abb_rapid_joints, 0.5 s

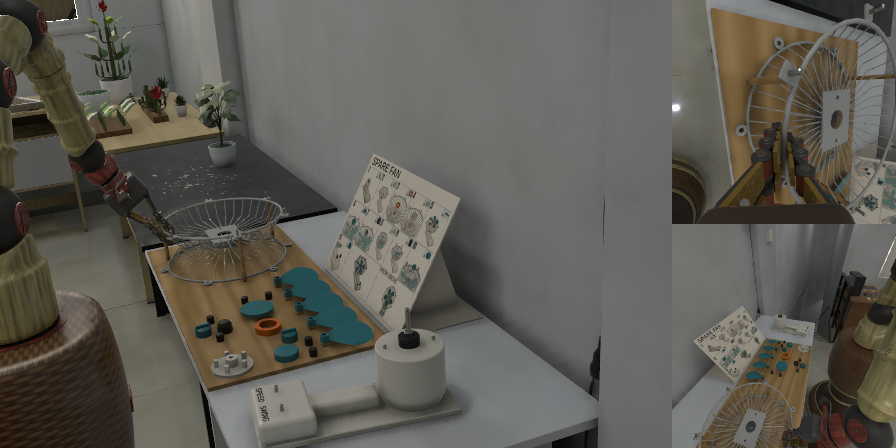R joints -72 22 37 86 -60 37 31, 360 551 831, 56 2 -83, 83 2 56, 3. Torso joints 168. Base. Camera 207 -1337 1476, 28 90 -33, 94 -32 -8
MoveAbsJ [-72.2,22.4,37.2,86.1,-59.7,37.4,30.5], vmax, fine, tool0;
g_MoveTo 2.9;
Set_torso [167.7];
Set_base [0.0,0.0,0.0];

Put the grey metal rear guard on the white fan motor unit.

MoveAbsJ [-72.4,19.5,35.0,87.9,-56.3,39.5,26.8], vmax, fine, tool0;
g_MoveTo 0.0;
Set_base [0.0,-0.1,0.0];
